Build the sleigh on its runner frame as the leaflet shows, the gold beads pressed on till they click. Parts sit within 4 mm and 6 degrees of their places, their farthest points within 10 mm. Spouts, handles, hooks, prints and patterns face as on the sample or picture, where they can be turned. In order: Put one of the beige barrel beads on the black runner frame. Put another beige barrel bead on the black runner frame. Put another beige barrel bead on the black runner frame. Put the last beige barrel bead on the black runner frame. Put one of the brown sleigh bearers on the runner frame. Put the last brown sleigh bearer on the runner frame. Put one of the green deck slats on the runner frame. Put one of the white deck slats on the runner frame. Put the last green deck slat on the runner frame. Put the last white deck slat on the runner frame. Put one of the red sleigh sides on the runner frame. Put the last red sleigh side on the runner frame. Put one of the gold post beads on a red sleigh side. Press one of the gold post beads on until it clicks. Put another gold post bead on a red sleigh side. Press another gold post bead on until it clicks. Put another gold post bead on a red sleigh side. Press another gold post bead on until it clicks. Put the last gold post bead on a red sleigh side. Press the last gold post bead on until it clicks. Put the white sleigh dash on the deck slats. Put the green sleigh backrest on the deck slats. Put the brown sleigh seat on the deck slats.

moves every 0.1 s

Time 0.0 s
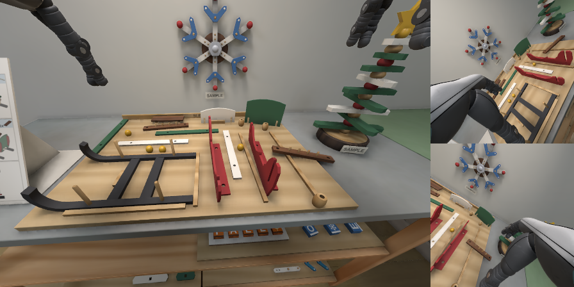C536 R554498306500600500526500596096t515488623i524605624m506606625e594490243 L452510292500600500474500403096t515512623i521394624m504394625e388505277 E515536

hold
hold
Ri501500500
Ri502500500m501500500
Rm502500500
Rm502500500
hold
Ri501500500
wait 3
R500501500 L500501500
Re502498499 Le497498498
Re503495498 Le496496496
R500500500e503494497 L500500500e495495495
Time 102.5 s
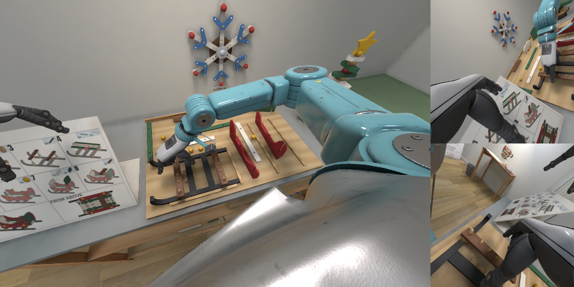C552 R467606308500600499405500468069t515488623i515601625m506543575e558551337 L409558292500600500481500402096t515512623i521394624m504394625e376526204 E465552

hold
hold
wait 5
R499499500t500502501i499500500
R499489500t500512501i499495500
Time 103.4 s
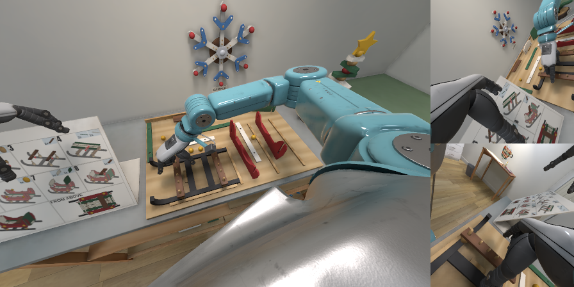C552 R467606308500600499405500468069t515488623i515601625m506543575e558551337 L409558292500600500481500402096t515512623i521394624m504394625e376526204 E465552

R498477502t500516501i500489500
R494467506t500514497i500489497
R490462510t500510492i500490491
R484461514t501512483i501489483
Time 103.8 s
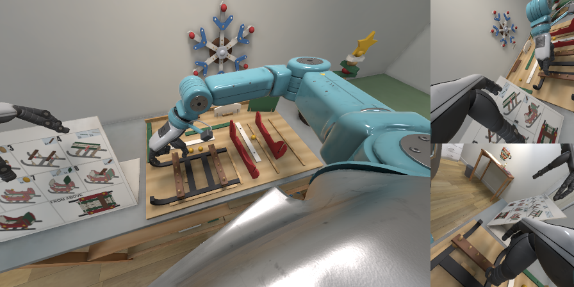C552 R464593311500600499405499468043t515507621i515586622m506543575e556545338 L409558292500600500481500402096t515512623i521394624m504394625e376526204 E465552

R479464518t501509486i501490486
R476468522t500511491i501490492e479483502
R473472525501501500500t499504499i499499500e476484501
R471476527t500511497i501491497m500500497e473488499
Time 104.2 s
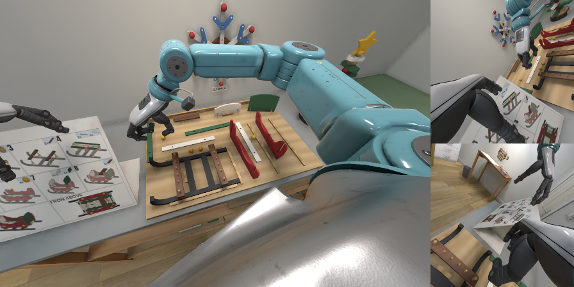C552 R454579320500600499405500469025t516519608i516575609m506543575e547538339 L409558292500600500481500402096t515512623i521394624m504394625e376526204 E465552

R469479528t501503499i501495499m500500499e471491497
R469481529t501502499m500500501e469492496
R469484529500501500500e467493494
R468492530m500500501e467495491
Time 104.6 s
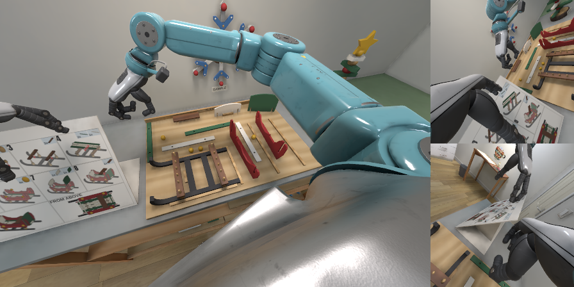C552 R441570332500600499405500469019t517523606i517570608m506543574e533534337 L409557292500600500481500402096t515512623i521394624m504394625e376526203 E465552

R469502528501501501500t500504499i501494498m500500499
R476520522t501511496i502487495m500500497
R483536517501501500500t501500500i499502500m500501500
R489544512t500496501m500500501
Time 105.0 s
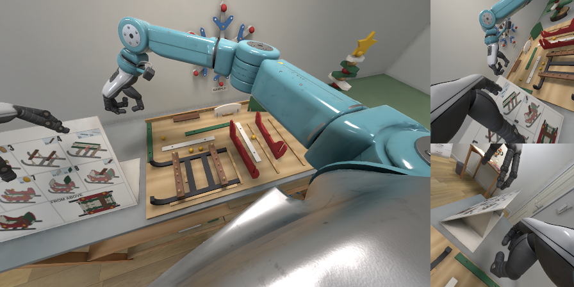C552 R430578342500600499405500470009t517529604i518562605m506544573e521538333 L409558292500600500481500402096t515512623i521394624m504394625e376526204 E465552

R492546508i499508503
R494547505
R496547504
R497547503e495521493
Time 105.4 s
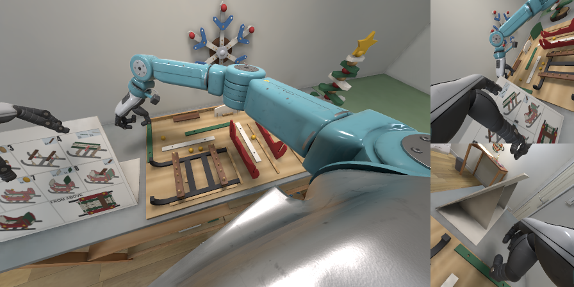C552 R428595344500600500405500470018t517524606i517570608m506544574e517548331 L409558292500600500481500402096t515512623i521394624m504394625e376526204 E465552

R498546502e494520493
R499543501e493520491
R499540501e492519489
R499532501
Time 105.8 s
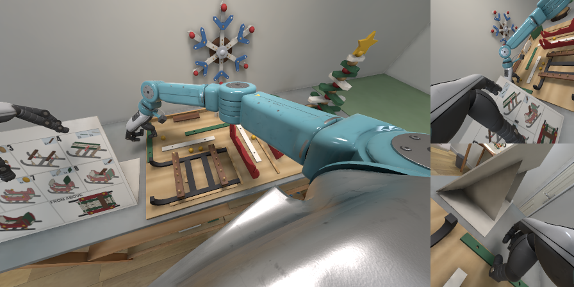C552 R427616345500600500405500470018t517524606i517570608m506544574e513557327 L409558292500600500481500402096t515512623i521394624m504394625e376526203 E465552

R500525500
R500513500
hold
hold
hold
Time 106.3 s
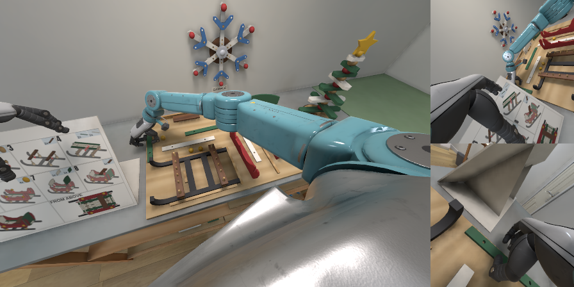C552 R427623345500600500404500470018t517524606i517570608m506544574e511560324 L409558292500600500481500402096t515512623i521394624m504394625e376526204 E465552

hold
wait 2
R501504501
R501509501500501500500
R501512501
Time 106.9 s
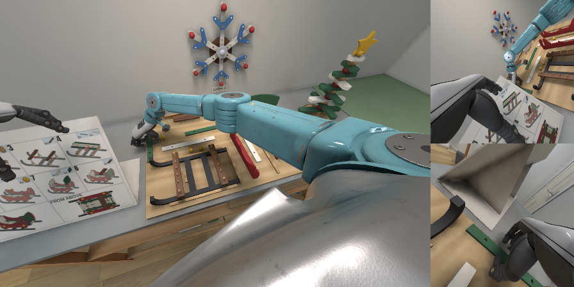C552 R427625345500600500404500471018t517524606i517570608m506544574e511561324 L409558292500600500481500402096t515512623i521394624m504394625e376526204 E465552

R500512500
R500509500
R500507500
hold
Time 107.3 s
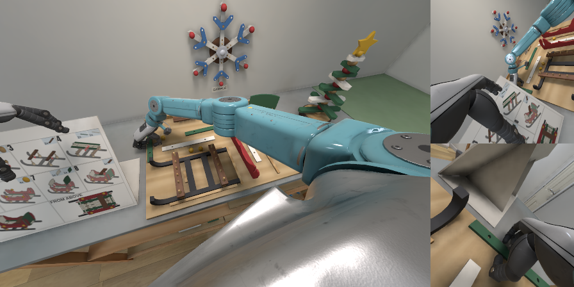C552 R427629346500600500404500471018t517524606i517570608m506544574e510563322 L409558292500600500481500402096t515512623i521394624m504394625e376526204 E465552

hold
Rt500502500i500497500
R500501500t500505500i500495500
hold
Ri500495500
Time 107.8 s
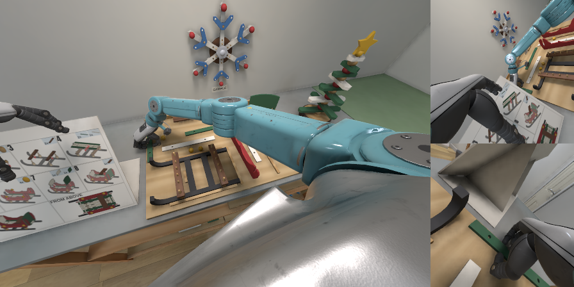C552 R427629345500600500404500471012t517528606i517566607m506543574e509563322 L409558292500600500481500402096t515512623i521394624m504394625e376526204 E465552

Ri501495500
Rt501502500i501495500
Rt500498500i500499500
Rt500502499i500498499m500500499
Rt500505497i500495497m500500497
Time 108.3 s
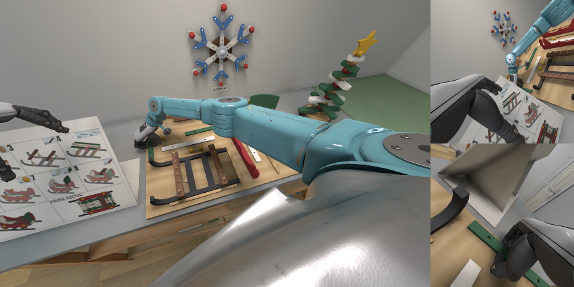C552 R427629345500600500404500471010t517529606i518562607m506543573e509563322 L409558292500600500481500402096t515512623i521394624m504394625e376526204 E465552

Rt501508497i501493497
Rm500500497
Rt501508497i502491496m500500497
Rm500500497
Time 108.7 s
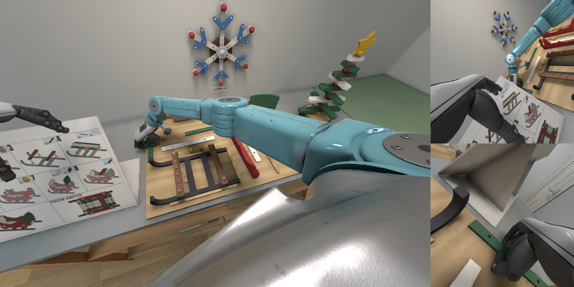C552 R427629346500600500404500471008t518530606i518563608m506544569e509563322 L409558292500600500481500402096t515512623i521394624m504394625e376526204 E465552

Rm500500497
hold
R500499499t500507497m500500497
R500487499
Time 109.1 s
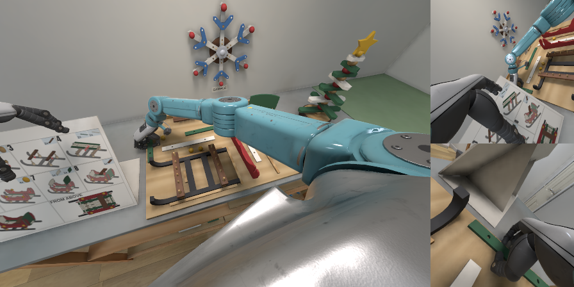C552 R427628345500600500404500471008t518530606i518563608m506544566e510563322 L409558292500600500481500402096t515512623i521394624m504394625e376526204 E465552

R501472499500499500500m500500497
R505458498500497500500
R510452495500494500500e520476519
R517458491500489500500i501491496m500501499
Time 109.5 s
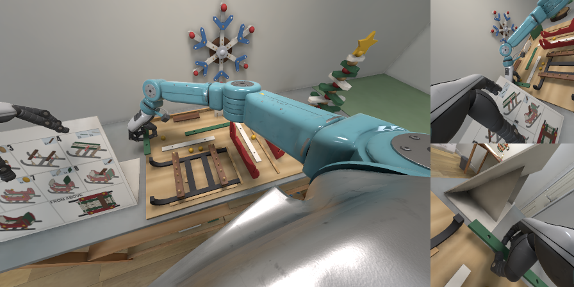C552 R430611344500600501406500465008t518530606i518563608m506544564e517556329 L409558292500600500481500402096t515512623i521394624m504394625e376526204 E465552

R524470486500484500500
R528485484499481500500
R530495484499481500500
R530499483499481500500
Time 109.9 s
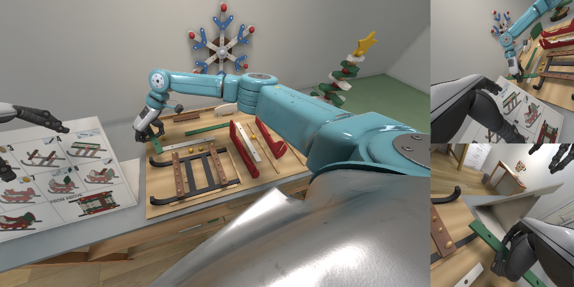C552 R441605338499600501417500444009t518530607i518563608m506545563e527553334 L409558292500600500481500402096t515512623i521394624m504394625e376526203 E465552

R529499483500480499500
R529499483500480499500
R529500483499481499500e517500504
R529500483499481500500e516499504
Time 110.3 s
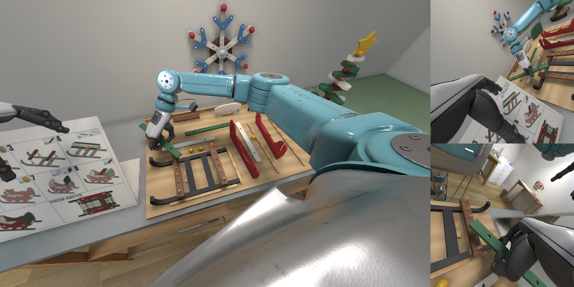C552 R455604329500600501439500421009t518530607i518563608m506545563e535554335 L409558292500600500481500402096t515512623i521394624m504394625e376526203 E465552

R529499484500480500500
R530499484500480499500
R529500483499481499500 L500500500
R529500483499481500500
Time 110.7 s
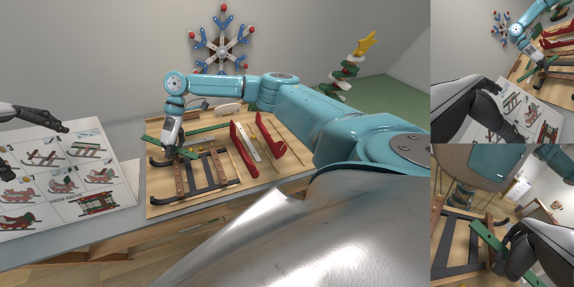C552 R467604322499600500465500406009t518530607i518563608m506545563e542555336 L409558292500600500481500402096t515512623i521394624m504394625e376526204 E465552

R529500483500481500500
R529500484500481499500
R529501484500481499500e512498501
R529502483500481499500e512498501
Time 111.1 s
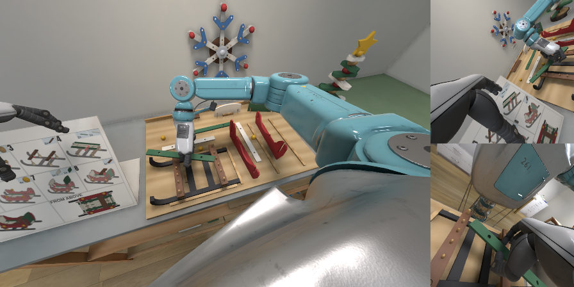C552 R480604315499600501492501400009t518530607i518563608m506545563e548555337 L409558292500600500481500402096t515512623i521394624m504394625e376526204 E465552

R529503483500481500500e512500500
R529505483499481500500e511502499
R529508484499481499500e510503499
R524512487500484499500
